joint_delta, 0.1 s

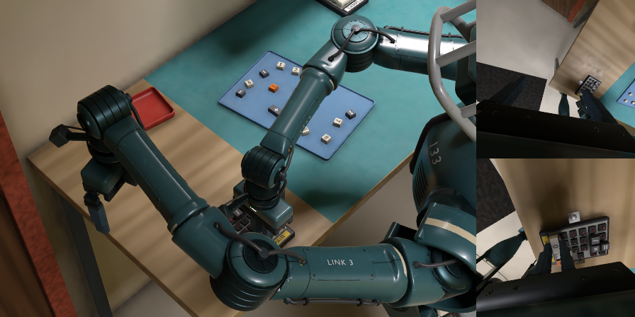R joints 93 -12 -103 76 -84 78 13, 385 143 51, 0 0 -100, 96 -28 0, 16. L joints 120 43 -103 64 -73 106 -159, 536 339 306, 0 0 -100, 0 -100 0, 110. Torso joints 387. Base. Camera 0 896 1340, 31 -54 -78, -88 -48 -2

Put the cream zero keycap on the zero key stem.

R494497495494496496498484 B500500500
